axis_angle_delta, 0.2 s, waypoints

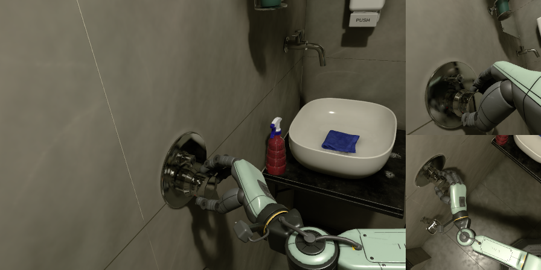R 565 631 1028, 65 64 -42, 75 -44 49, 48, tips 19 23 149, 27 91 150, 5 89 150, -16 83 145. Camera 86 706 1440, 85 -15 -51, -23 -97 -11

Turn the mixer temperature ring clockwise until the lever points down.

position: 0.1 -0.1 0.0; rotation: 0.68 0.73 0.06 8.5; gripper: 3.4; thumb: 0.3 2.8 -0.6; index: 0.0 -1.7 -0.3; middle: 0.0 -1.0 -0.3; ring: 0.0 0.0 0.0
